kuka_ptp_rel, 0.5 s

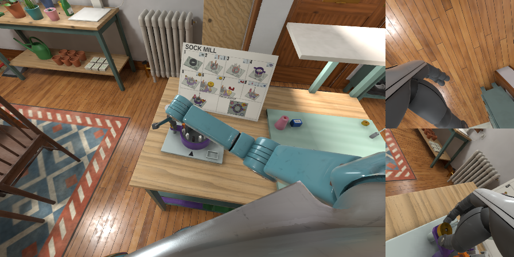R joints 35 9 -40 80 2 -71 43, 554 -102 856, -1 1 -100, 100 -6 -1, 11, tips 11 28 125, 18 63 126, 6 45 69. L joints -44 15 -2 64 2 -54 1, -258 381 640, -95 20 -25, -27 -9 96, 96, tips 15 12 123, 21 -106 124, 4 -106 125. Torso joints 380. Base. Head -21 54. Camera 114 -26 1427, 55 -21 -81, -36 -93 0

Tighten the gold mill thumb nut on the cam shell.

R: GRIP(18.1)
R: SET_thumb({thumb_x -4.6, thumb_y -14.1, thumb_z 3.1})
R: SET_index({index_x -0.8, index_y 14.1, index_z 3.0})
